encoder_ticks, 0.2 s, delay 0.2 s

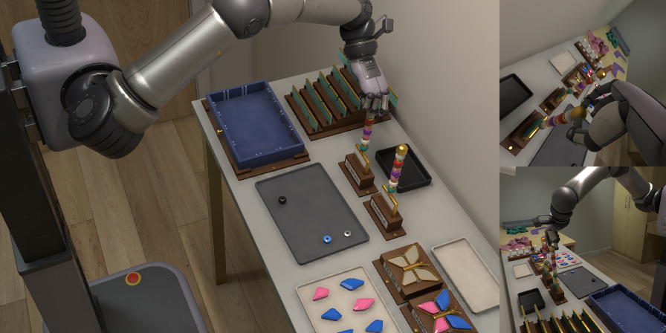R joints 126 -2 15 66 131 77 -59, 586 -168 212, 0 0 -100, -2 -100 0, 8, tips 14 25 90, 15 53 91, 5 36 54, -8 34 49. Torso joints 812. Base. Camera -2 -937 1088, 26 61 -75, 92 -39 0
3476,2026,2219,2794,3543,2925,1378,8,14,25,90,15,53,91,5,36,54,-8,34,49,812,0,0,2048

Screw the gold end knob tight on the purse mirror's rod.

3352,1996,2191,2546,3658,3139,1497,0,15,35,85,17,43,86,5,37,53,-8,35,48,811,0,0,2048
